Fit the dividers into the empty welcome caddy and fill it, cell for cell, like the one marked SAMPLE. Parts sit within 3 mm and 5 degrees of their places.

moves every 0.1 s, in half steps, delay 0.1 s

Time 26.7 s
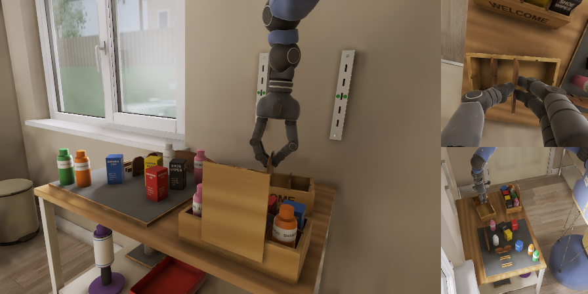C514 R538544409496600501405496531000t500489675i515511677m485510677e555418308

hold
hold
R500498497503498503500
R502498496503496506500
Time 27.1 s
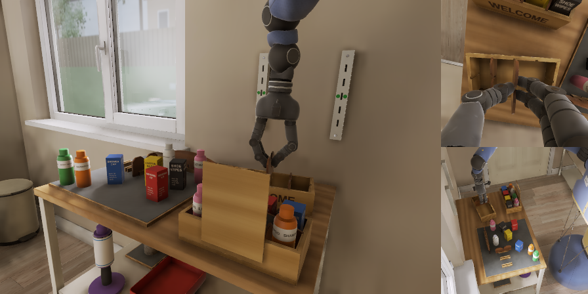C514 R537544409496600501405496531000t500489675i515511677m485510677e555418308

R500500497501498504500
R497502500
R497504500
R497502500
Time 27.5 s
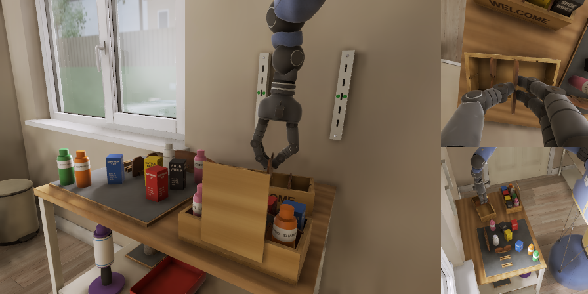C514 R538545409494600502405493530000t500489675i515511677m485510677e556420307

R499500499
R497500497
R497502497
R497502500
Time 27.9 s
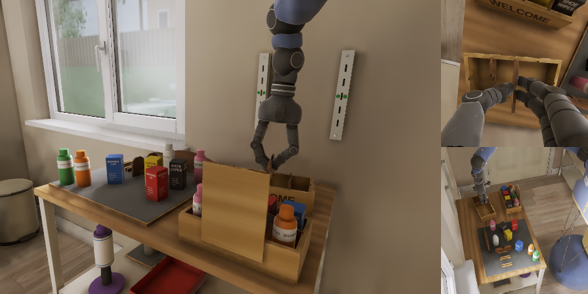C514 R538546409493600502405493530000t500489675i515511677m485510677e556420307

hold
hold
hold
R497498497
hold
